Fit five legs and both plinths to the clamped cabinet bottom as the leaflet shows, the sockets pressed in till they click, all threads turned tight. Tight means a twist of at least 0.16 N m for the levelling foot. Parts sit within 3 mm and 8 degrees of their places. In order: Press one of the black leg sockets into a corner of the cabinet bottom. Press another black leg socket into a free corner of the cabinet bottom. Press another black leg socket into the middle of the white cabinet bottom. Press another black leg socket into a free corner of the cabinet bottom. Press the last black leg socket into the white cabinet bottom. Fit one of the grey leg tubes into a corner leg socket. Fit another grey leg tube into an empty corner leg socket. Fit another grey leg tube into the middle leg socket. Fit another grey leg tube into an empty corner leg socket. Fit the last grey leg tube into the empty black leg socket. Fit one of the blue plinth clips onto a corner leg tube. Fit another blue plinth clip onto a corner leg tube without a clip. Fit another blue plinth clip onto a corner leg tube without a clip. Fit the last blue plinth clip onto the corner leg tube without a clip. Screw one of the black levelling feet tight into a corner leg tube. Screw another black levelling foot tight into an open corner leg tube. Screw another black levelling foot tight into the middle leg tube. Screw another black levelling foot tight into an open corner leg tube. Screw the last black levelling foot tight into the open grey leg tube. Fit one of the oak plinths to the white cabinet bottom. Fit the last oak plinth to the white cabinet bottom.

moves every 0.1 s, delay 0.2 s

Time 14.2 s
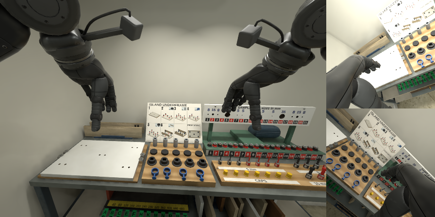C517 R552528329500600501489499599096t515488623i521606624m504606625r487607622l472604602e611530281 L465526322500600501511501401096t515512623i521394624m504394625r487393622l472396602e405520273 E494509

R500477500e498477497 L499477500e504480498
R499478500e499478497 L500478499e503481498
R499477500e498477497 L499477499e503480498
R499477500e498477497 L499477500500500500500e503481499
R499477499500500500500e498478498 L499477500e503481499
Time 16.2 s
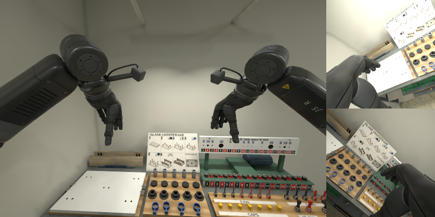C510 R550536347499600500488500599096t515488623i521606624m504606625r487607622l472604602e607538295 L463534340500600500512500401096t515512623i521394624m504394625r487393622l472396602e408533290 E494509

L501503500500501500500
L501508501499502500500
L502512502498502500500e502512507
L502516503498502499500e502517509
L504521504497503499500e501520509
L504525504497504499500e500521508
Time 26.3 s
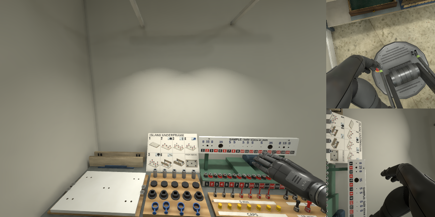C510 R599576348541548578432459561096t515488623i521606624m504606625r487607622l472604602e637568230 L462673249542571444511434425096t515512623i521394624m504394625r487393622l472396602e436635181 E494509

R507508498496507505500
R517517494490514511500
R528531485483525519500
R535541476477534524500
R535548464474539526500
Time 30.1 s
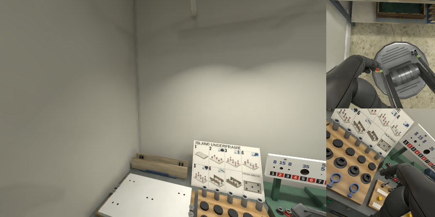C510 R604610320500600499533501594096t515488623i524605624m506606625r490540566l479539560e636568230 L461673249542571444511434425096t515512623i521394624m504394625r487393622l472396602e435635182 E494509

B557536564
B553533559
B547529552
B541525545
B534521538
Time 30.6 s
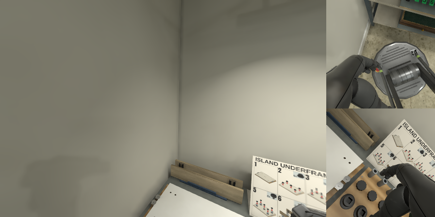C510 R604610319500600499533501594096t515488623i524605624m506606625r490540566l479539560e637568229 L462673248542571443511434426096t515512623i521394624m504394625r487393622l472396602e436635180 E494509

B526516529
B517510519
B508504509
hold
hold
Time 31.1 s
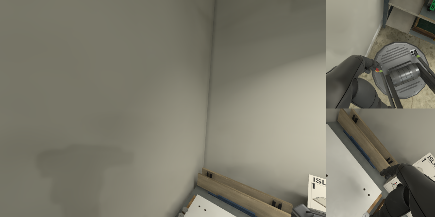C510 R605609319500600499533501594096t515488623i524605624m506606625r490540566l479539560e638568228 L462673248542571443511434426096t515512623i521394624m504394625r487393622l472396602e437635180 E494509

hold
hold
hold
hold
hold
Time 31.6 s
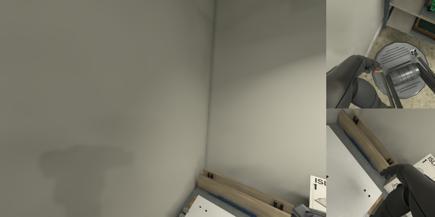C510 R604609320500600500533500594096t515488623i524605624m506606625r490540566l479539560e637568230 L461673249542571444511434425096t515512623i521394624m504394625r487393622l472396602e435635182 E494509

hold
hold
hold
hold
E488514
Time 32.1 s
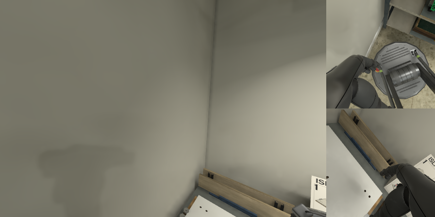C510 R604610320500600500533500594096t515488623i524605624m506606625r490540566l479539560e637568230 L462673249542571444511434425096t515512623i521394624m504394625r487393622l472396602e436635181 E494509

E464541
E433576
E405607
E389625
E388626
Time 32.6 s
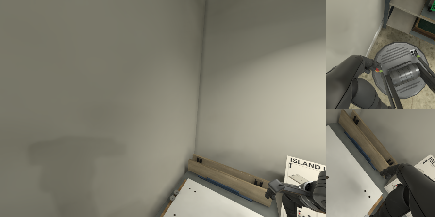C517 R593607331500600499523500597096t515488623i524605624m506606625r490540566l479539560e636565245 L459670244548571449519434427096t515512623i521394624m504394625r487393622l472396602e441632174 E487517

E403609
E432576
hold
hold
hold
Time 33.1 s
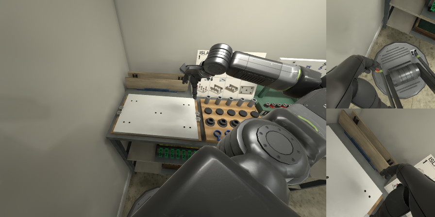C551 R528594368500600500471500596096t515488623i524605624m506606625r490540566l479539560e608552315 L456657226567571480553434447096t515512623i521394624m504394625r487393622l472396602e476619156 E457550

hold
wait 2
R499500500i500498501
R504501498t500506501i500491501m500494500
R510505496t500511501i500486501m500488500
R520514492t500511501i500488500m500488500
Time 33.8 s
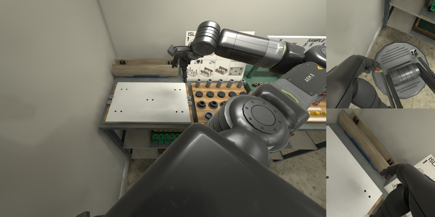C555 R521593370500600500465500594096t515488623i524605624m506606625r490540566l479539560e603551322 L457656224568571484556434450096t515512623i521394624m504394625r487393622l472396602e480618156 E454554

R528524490t500513500i500490499m500488500
R537535487t500513500i500490500m500488500
R541542486t500511500i500495500m500489500e521502448
R544547485t500506500i500496500m500495500e518501447
R542547485t500505500i500497500m500498500e514501451
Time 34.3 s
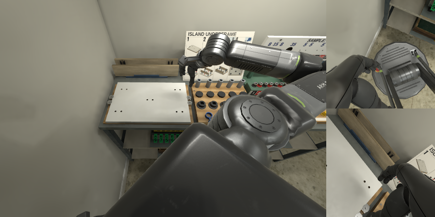C555 R531602367500600500465500594068t515505624i524587625m506589625r490540566l479539560e611551309 L457656224568571484556434450096t515512623i521394624m504394625r487393622l472396602e480618156 E454554

R539544486t501522497i499488499m500490498r500500498l500500498e509500459
R534541488t500505500i500497500m500496500r501500500l501500500
R524532492t500496500i500502500m500501500r500500501
R515523495l500500501
R506512498
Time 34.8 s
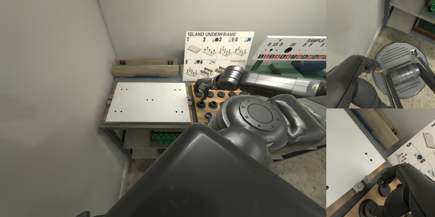C554 R552624360500600500465500594038t516523623i523576625m506577624r490540565l479539559e616552289 L456656224569571484556434450096t515512623i521394624m504394625r487393622l472396602e480618156 E454554

Rt500497500
hold
hold
R499505498501501500500t500506500i500495500m500495500
R500510497
R500514497i500495500
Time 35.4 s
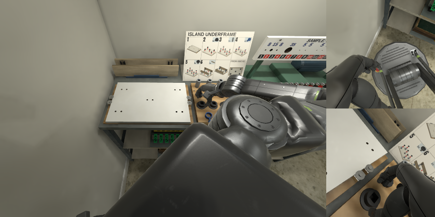C554 R556631359500600500465500594055t515512624i524582625m506582625r490540566l478539560e617553286 L456656224569571484556434450096t515512623i521394624m504394625r487393622l472396602e480618156 E454554

R499513499500501500500t500504500i500495500m500495500
R498509500t500503500i500495500m500495500
R498503501500500500500t500503500i500495500
R499499500500499500500t500504500i500495500m500496500
R499499500500499500500i500496500m500496500
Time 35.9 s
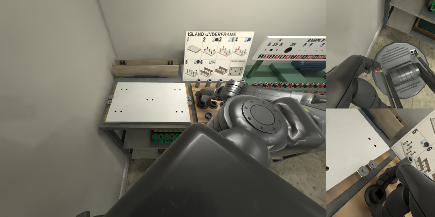C554 R556636358500600500467500594041t515519624i524574625m506575625r490540566l478539560e616557286 L456656224568571484556434450096t515512623i521394624m504394625r487393622l472396602e480618156 E454554

R499499500500499500500t500504500i500496500m500496500
R499498500t500499500i500501500m500496500
R499494500i500501500m500495500
R498490500t500506499i500497499m500498499r500500499
R498485500t501518496i499491498m500495498r500500497l501500498
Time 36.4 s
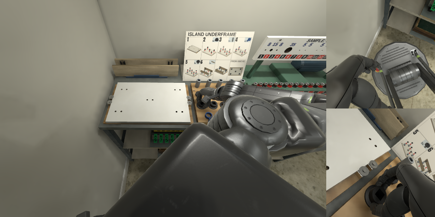C554 R556636358500600500465500594033t515521624i524570625m506570625r490540566l478539560e617556286 L456656224568571484556434450096t515512623i521394624m504394625r487393622l472396602e480618156 E454554

R498484500t501519496
R492484502t501515497r500500497l501500497e500496500
R483487505t501516496i499491498m500493497r500500497e499503508
R469489510t502519495i499489498m500491497r500500497l501500497e496512523
R456492514r500500497
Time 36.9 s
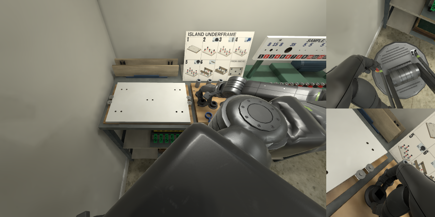C554 R556630358500600500465500594031t515523624i524569625m506569625r490540563l479539558e617553286 L456656224569571484556434450096t515512623i521394624m504394625r487393622l472396602e480618156 E454554

R445493518t502521495i499489497m500491497r500500497l500500498
R438495519i498488497m500490497r500501497l500500498
R434495521t502522494l500500498
R434496521r500501498l500501498
R435497521t502523493r500501498
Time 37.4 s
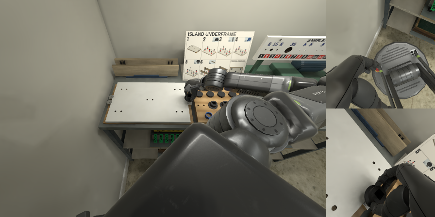C555 R535627365500600500465500594030t515523624i524568625m506568625r490540559l479539554e611558307 L456656224568571484556434450096t515512623i521394624m504394625r487393622l472396602e480618156 E454554

R434498520t503524493i498487496m499490496l500501499
R433498520m499489496r500501499l500501499
R433499520t503525492i498486496r499501499e435487548
R434499520t503527492i499485496m500488496r499502499l500501499
R434500520t503528491m500488495
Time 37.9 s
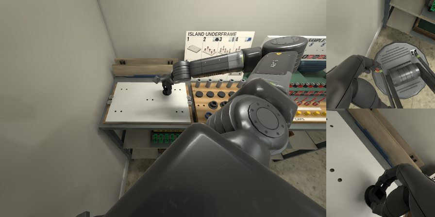C555 R504626375500600500465500594030t515524624i523569625m506568625r490541557l478541552e586551341 L457656224568571484556434450096t515512623i521394624m504394625r487393622l472396602e480618156 E454554

R434500521
R434501521
R434502521
R435503520e436500508
R441504518
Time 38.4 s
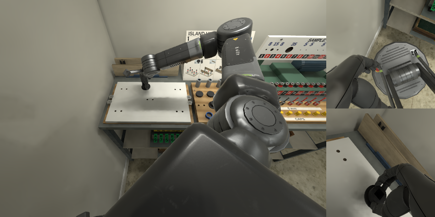C555 R472625384500600500465500594029t515524624i525568625m506568625r490543556l478542551e554547356 L457656224568571484556434450096t515512623i521394624m504394625r487393622l472396602e481618155 E454554

R448504516
R463507512
R474505509
R488503505
R496501501
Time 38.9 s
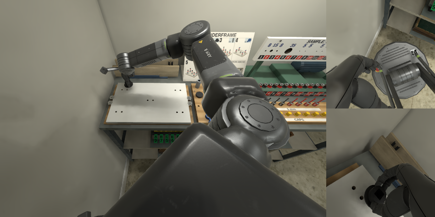C555 R446629392500600500465500594029t515524624i525568625m506568625r490543556l478542551e527551357 L457657224569571484556434450096t515512623i521394624m504394625r487393622l472396602e481618155 E454554

hold
hold
hold
R500500500
R501500500
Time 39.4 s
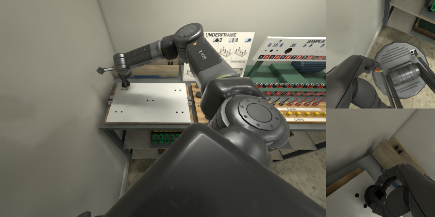C555 R443630394500600500465500594029t515524624i525568625m506568625r490543556l478542551e524552357 L457657224569571484556434450096t515512623i521394624m504394625r487393622l472396602e481618155 E454554

hold
R501500500
hold
hold
hold
R495501492499500502500
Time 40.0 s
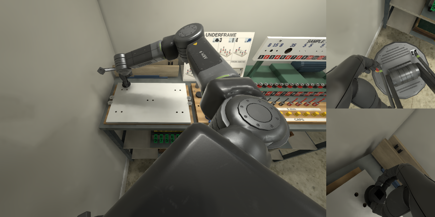C555 R443631394500600500465500594029t515524624i525568625m506568625r490543556l478542551e524552357 L457657224569571484556434450096t515512623i521394624m504394625r487393622l472396602e481618155 E454554

R491503486499500505500
R490507485499500505500e499503500
R493509489499500504500e497503500
R496510494
R498510498
R499511500i497484495m500488496
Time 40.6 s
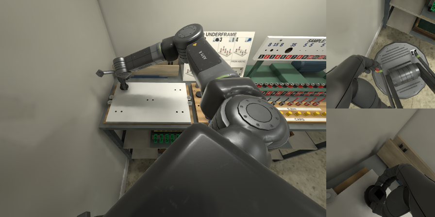C555 R440633389494600499465499594029t515524624i525568625m506568625r490543556l478542551e524553357 L457656224569571484556434450096t515512623i521394624m504394625r487393622l472396602e481618155 E454554

R500513499500500500500
R500516499
R500519500
R500523500t503528491i498486496
R501525499
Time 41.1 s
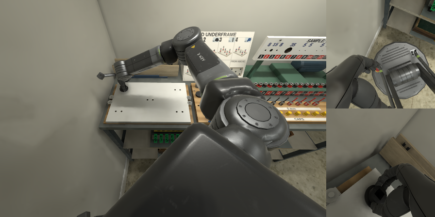C554 R439635389492600500465498594029t515523624i524568625m506568624r490543556l478542551e523555357 L457656224568571484556434450096t515512623i521394624m504394625r487393622l472396602e481618156 E454554

R501523499
R501521499
R501516499
R501510499
R501503499
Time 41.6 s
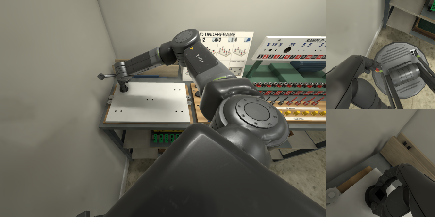C554 R438637390492600499466498594029t514523624i523568625m506567624r490543556l478542551e521556358 L456657225568571484556434450096t515512623i521394624m504394625r487393622l472396602e479619158 E454554

R501497498
R501495498
R500496499e499495501
hold
hold
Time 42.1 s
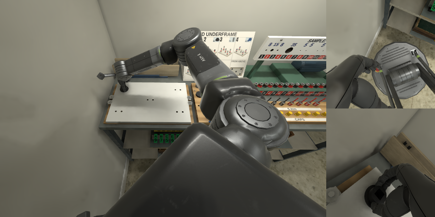C555 R440636388493600498465499594029t515524624i524568625m506568625r490543556l478542551e524555356 L457656224569571484556434450096t515512623i521394624m504394625r487393622l472396602e481618155 E454554

Rt502527492i498485496m499487495
Rt501514497i499492498m500493498
Rt500500499i500499500m501500500
R500496499t500499500i500501500m500501500
Rt500499500i500502500m500502500
R500493499t500499500i500502500m500502500
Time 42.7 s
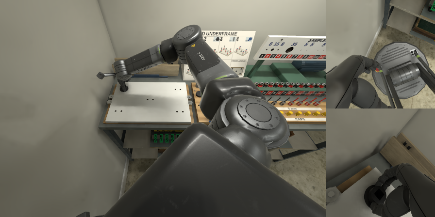C555 R440635388493600499465499594032t515522624i524569626m507569626r490543556l478542551e523554356 L457655224569571484556434450096t515512623i521394624m504394625r487393622l472396602e481618155 E454554

R500487499t500498500i500502500m500502500
R503484499t500493500i500508500m500508500r500498504l500499503
R510486497t500490500i500511499m500511499r500499504
R522492494500501499500r500498507l501498506
R536494492500502499500i500504500m500505500l501499503
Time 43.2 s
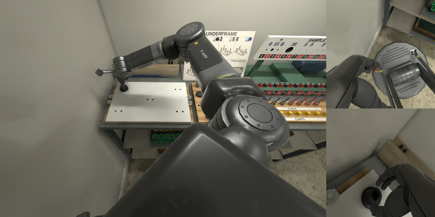C555 R441630388493600499465499594043t515518624i524576626m506575626r490542558l478541552e525552357 L457656224569571484556434450096t515512623i521394624m504394625r487393622l472396602e481618155 E454554

R550496488500502499500r500500504l500500503e548493500
R560496486500502499500r500500502l500500502e557493497 Le500498500
R566496484500503499500r500500502e561493493
R568499483499503498500
R567497483r500500502l501500501
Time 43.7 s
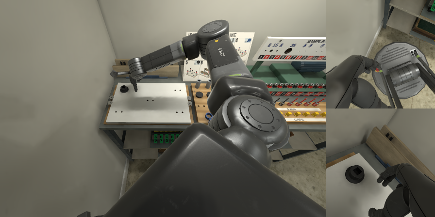C555 R462628384494600500468498595056t515511624i524582626m506583625r490541564l478540558e543549357 L457657224569571484556434450096t515512623i521394624m504394625r487393622l472396602e481618155 E454554

R567498484500502498500
R567499484500503498500
R568499484500503498500l500499501
R567500484499503499500r500499500
R566500484499502499500
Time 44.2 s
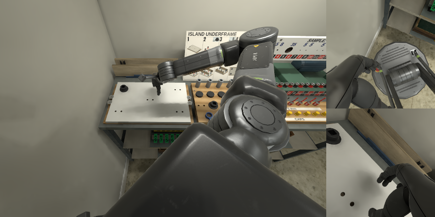C555 R495627376496600500473499596056t515511624i524582626m506583625r490541566l479540559e575550348 L457656224569571484556434450096t515512623i521394624m504394625r487393622l472396602e480618155 E454554

R566500484500502499500e556507439
R566500484500502498500e551506434
R567501484500503498500e546503429
R566501484500503499500
R567502484500503499500
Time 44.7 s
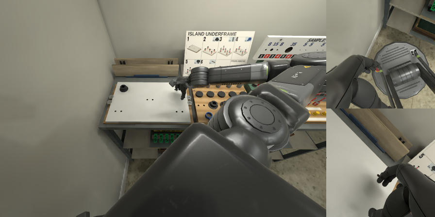C555 R528627368498600500476499597056t515511624i524582626m506583625r490540566l478539560e603553322 L457656224569571484556434450096t515512623i521394624m504394625r487393622l472396602e480618156 E454554

R567502484500503498500
R565502485500503498500e513477441
R559502486e506479451
R547503489500502499500
R534504492
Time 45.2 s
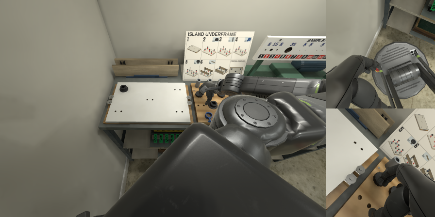C554 R561629361499600500481500598056t515511624i524582626m506583625r490540566l478539560e616547291 L456656224568571484556434450096t515512623i521394624m504394625r487393622l472396602e480618156 E454554

R520504495
R508502498
hold
hold
hold
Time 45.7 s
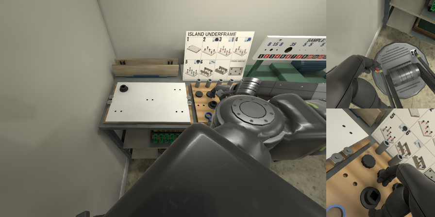C555 R574630358500600500482500598056t515511624i524582626m506583625r490540566l478539560e617541280 L456656224568571484556434450096t515512623i521394624m504394625r487393622l472396602e480618156 E454554

hold
R497499500
hold
R497499500
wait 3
R499504501500501500500t500506501i500495500m500495500
R500510501
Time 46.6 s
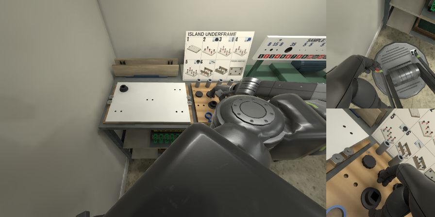C555 R573630358500600500482500598056t515511624i524582626m506583625r490540566l478539560e617541280 L456656224568571484556434450096t515512623i521394624m504394625r487393622l472396602e480618156 E454554

R500514500499501500500t500505500i500495500m500495500
R499513500t500504500i500495500m500495500
R498508500t500504500i500495500m500495500
Rt500504500i500494500m500495500
R499500499500499500500t500505500i500494500m500495500
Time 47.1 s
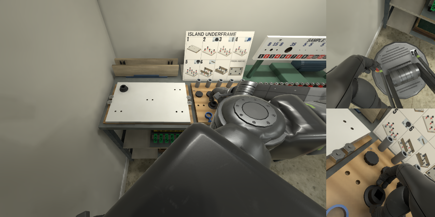C555 R573636358500600499483501599043t515517625i524575626m506576625r490540566l478539560e617545281 L456656224568571484556434450096t515512623i521394624m504394625r487393622l472396602e480618156 E454554

Rt500505500i500494500m500495500
R499499500t500505500i500494500m500495500
R499498500t500502499i500498499m500499499
R499494500t501513497i499495498m500495498r500501498l501501499
R498490500500499500500t502524493i498490497m500491496r500500497l501501497
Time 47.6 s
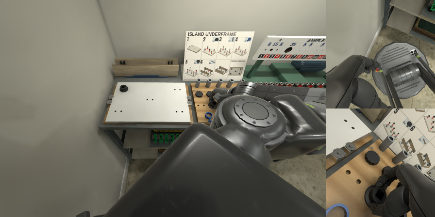C554 R573636358500600499482500598033t515521625i524568626m506570626r490540566l478539560e617546282 L456656224568571484556434450096t515512623i521394624m504394625r487393622l472396602e480618156 E454554

R498485500t503530490i498486496m499487495
R497483500t503528491r500500497l501500497
R492485502i498485496m499486495r500500497
R483488503l501500498
R469490506r500500497l500500498
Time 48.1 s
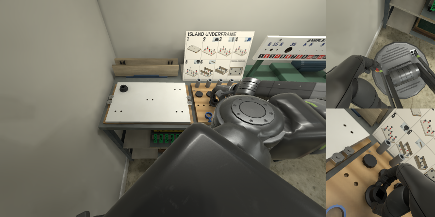C555 R573631358500600499482501598030t515524624i524568625m506570625r490540562l479540556e617541281 L456656224569571484556434450096t515512623i521394624m504394625r487393622l472396602e480618156 E454554

R456491507
R443493508r500501497l500500498e497527533
R435495507
R431495506r500501498l500501498
R431496505
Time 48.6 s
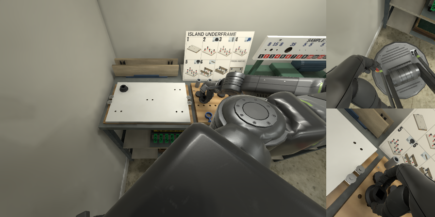C554 R554627361500600499482501598030t515524624i524568625m505569625r490540559l479540553e616546290 L456656224568571484556434450096t515512623i521394624m504394625r487393622l472396602e480618156 E454554

R432497503
R432498501r500501499l500501499
R431498500
R431498498
R431498497r499501499
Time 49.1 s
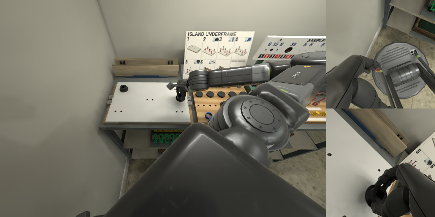C555 R522626362500600500482500598030t515524624i524568625m505569625r490541557l478541551e603553322 L457656224568571484556434450096t515512623i521394624m504394625r487393622l472396602e480618156 E454554

R431499496
R431500494e422491544
R431501492500500500500
R431501491
R432502490
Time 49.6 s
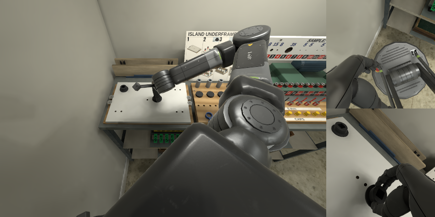C555 R490626360500600499482501598029t515524624i524568625m505569625r489542556l478541551e570550350 L457656224568571484556434450096t515512623i521394624m504394625r487393622l472396602e480618156 E454554

R432502488500500500500e426500510
R435503487e429500503
R439504486
R448504487
R461506489
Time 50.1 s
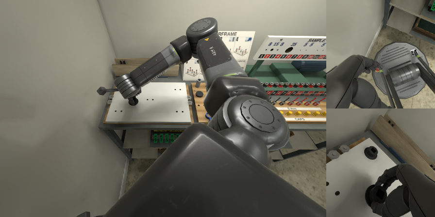C555 R458627355500600500482500598029t515524624i524568625m505569625r489542556l478541551e533549358 L457656224568571484556434450096t515512623i521394624m504394625r487393622l472396602e481618155 E454554

R475506493
R488504496
R496501499
hold
hold
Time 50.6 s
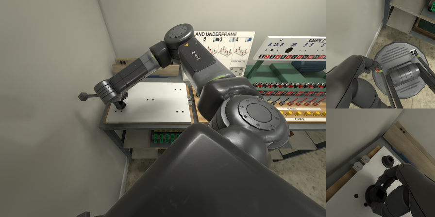C555 R444629350500600500482500598029t515524624i524568625m505569625r489542556l478541551e516552355 L457656224569571484556434450096t515512623i521394624m504394625r487393622l472396602e481618156 E454554

hold
Ri497484495m501487495r500501500
R501500501
hold
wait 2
R493503492501504500500
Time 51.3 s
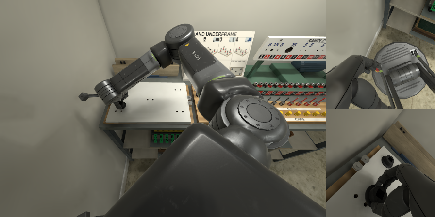C555 R444629351500600500482500598029t515524624i524568625m506569625r490543556l478541551e516552355 L457656224569571484556434450096t515512623i521394624m504394625r487393622l472396602e481618156 E454554

R487506485502507501500
R486510484502507501500e475509492
R491511491501505500500e483506494
R496512496
R499512500
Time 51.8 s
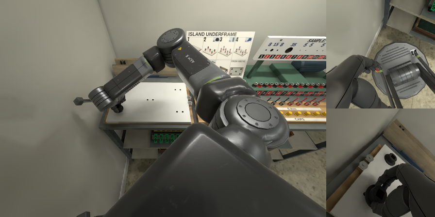C555 R440632346499600502489498599029t515524624i524568625m506569625r490543556l478541551e510555353 L457656224569571484556434450096t515512623i521394624m504394625r487393622l472396602e481618156 E454554

R500513500
R501516500
R501520500
R501523500t503528491i498486496m500488496
hold
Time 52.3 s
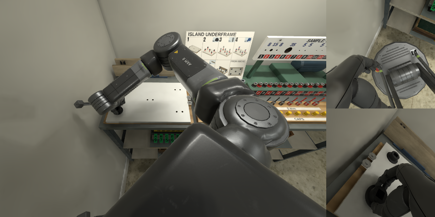C554 R439636347498600503491497600029t514523624i523567625m506568624r490543556l478541551e507557353 L457656224568571484556434450096t515512623i521394624m504394625r487393622l472396602e480618156 E454554

hold
R501514499
R501509499
R501503499
R501498499e499496500
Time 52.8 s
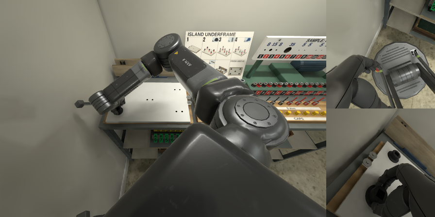C554 R439636347498600501491498600029t514524623i523567625m505568624r490543556l478541551e506558353 L456656225569571484556434450096t515512623i521394624m504394625r487393622l472396602e480618157 E454554

R501497499e499495500
hold
hold
hold
R500497500t501514497i499492498m500493498
